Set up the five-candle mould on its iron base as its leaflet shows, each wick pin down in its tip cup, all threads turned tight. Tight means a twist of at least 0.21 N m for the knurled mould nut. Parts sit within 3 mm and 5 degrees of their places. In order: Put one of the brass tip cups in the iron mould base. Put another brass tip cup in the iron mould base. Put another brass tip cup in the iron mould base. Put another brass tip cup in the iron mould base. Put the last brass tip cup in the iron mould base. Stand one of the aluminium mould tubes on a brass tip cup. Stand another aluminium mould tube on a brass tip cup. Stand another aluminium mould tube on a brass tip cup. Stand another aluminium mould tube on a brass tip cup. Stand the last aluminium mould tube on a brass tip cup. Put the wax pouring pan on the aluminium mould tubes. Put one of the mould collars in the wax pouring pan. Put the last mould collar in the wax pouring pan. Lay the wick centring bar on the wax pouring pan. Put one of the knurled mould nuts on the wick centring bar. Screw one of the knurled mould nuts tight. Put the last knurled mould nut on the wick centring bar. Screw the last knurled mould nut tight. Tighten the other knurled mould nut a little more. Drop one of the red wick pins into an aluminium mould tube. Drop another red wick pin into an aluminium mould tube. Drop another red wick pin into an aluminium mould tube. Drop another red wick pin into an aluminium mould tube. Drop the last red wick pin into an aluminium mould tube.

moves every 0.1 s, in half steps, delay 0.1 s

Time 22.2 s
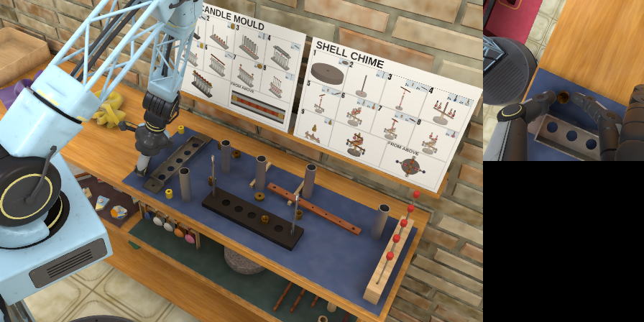C545 R427767511470595506518500598024t500475676i530623658m500523678r470623658e468592471

Rt500507497i500498502m500488495r500498502
Rt500511495i500494505m500481491r500494505
R498500500t500512495i500491507m500481492r500491507
R498494500t500513495i500490507m500480492r500490507
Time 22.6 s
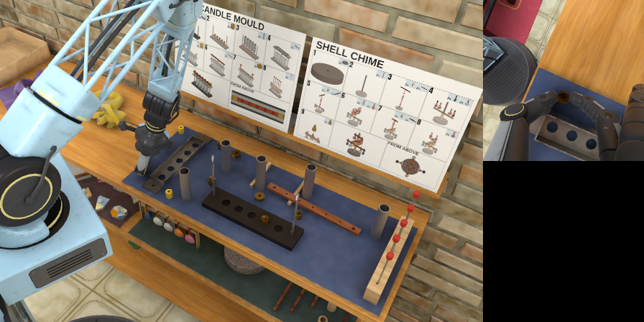C545 R427767511470595506518500598018t500478675i530621661m500520677r470621661e468592471

R500482500i500493505m500481493r500493505
R510464497500498500500
R524448497i500501499r500501499
R548436494500496500500e539470432
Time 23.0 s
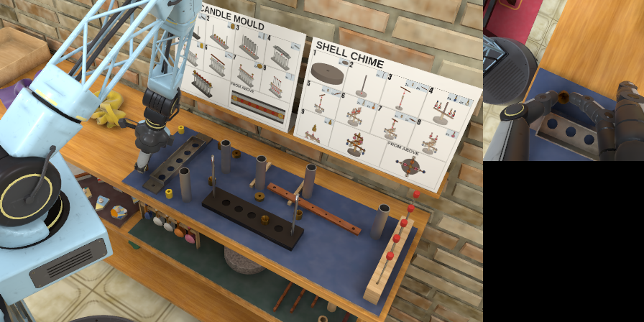C545 R428764512470595505518500598018t500478675i530606671m500519677r470606671e468589469

R568432491500494500500e548472419
R585434488500492502500e548478417
R591438485500492502500e544484422
R593444481500492500500e542490426
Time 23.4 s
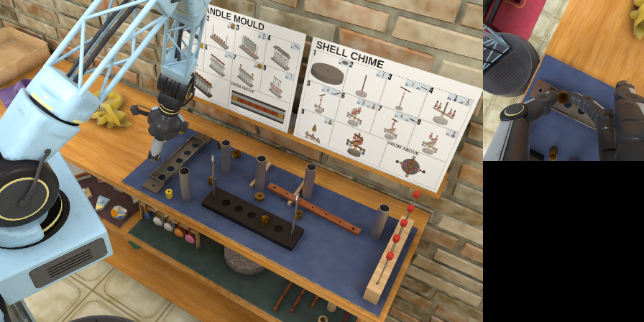C545 R439752511470595505515500599018t500478675i530603673m500519677r470603673e473580454

R597446481500490500500e541496432
R597450479498490500500
R599452481498490500500
R599456479500490500500
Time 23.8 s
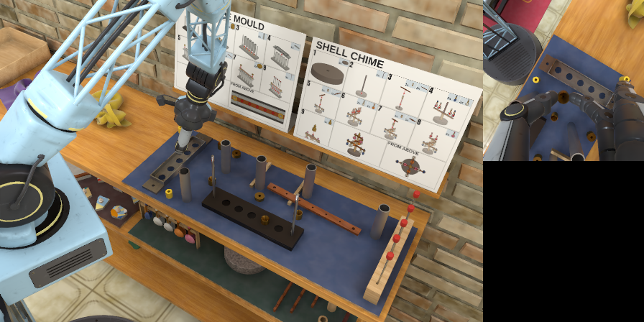C545 R461738507470595502507500600018t500478675i530603673m500519677r470603673e478575438

R599462475500490502500
R596474463500490500500
R590486449500490500500
R573504432500492500500
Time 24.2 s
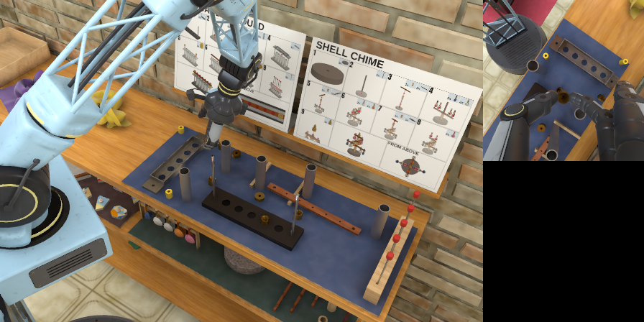C545 R482730502469595500500500600018t500478675i530603673m500519677r470603673e483574427

R556520419500494500500
R531540410500494498500
R513552409500496498500
R498568424500496500500
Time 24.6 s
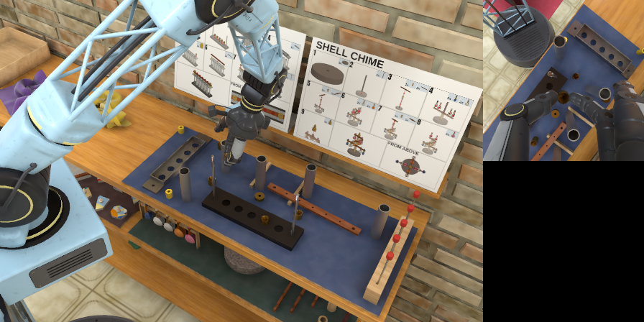C545 R495734486469595499495499600018t500478675i530603673m500519677r470603673e488576417

R491580446500496500500
R489590475
R488586501
R491570512
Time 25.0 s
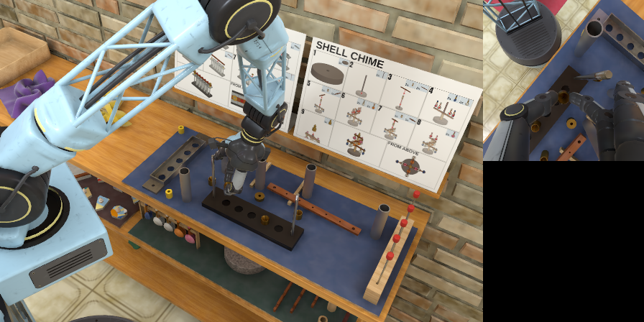C545 R494749474469595498492499600018t500478675i530603673m500519677r470603673e495584415

R495548514
R496526506
R496512502
hold
